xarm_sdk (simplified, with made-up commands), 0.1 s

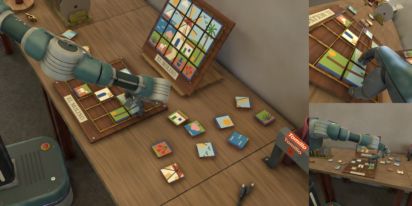R 502 -350 861, -3 16 -99, -20 97 17, 66, tips 16 7 124, 24 88 125, 7 88 125, -10 42 58, -22 41 52. Base. Camera 203 -1277 1848, 27 65 -71, 93 -37 1
arm.set_servo_cartesian([501.6, -350.2, 860.8, 170.5, 0.4, -168.6])
arm.set_gripper_position(584)
arm.move_thumb(16.1, 7.3, 124.4)
arm.move_index(23.6, 88.4, 125.4)
arm.move_middle(6.6, 88.0, 125.1)
arm.move_ring(-10.3, 41.8, 57.7)
arm.move_little(-22.2, 41.0, 52.2)
base.move(0.0, 0.0, 0.0)

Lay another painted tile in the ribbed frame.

arm.set_servo_cartesian([509.2, -356.0, 878.3, 171.3, 0.5, -173.1])
arm.set_gripper_position(635)
arm.move_thumb(15.6, 3.4, 124.3)
arm.move_index(23.6, 90.4, 125.3)
arm.move_middle(6.6, 90.2, 125.0)
arm.move_ring(-10.3, 40.5, 63.7)
arm.move_little(-21.2, 39.6, 57.1)
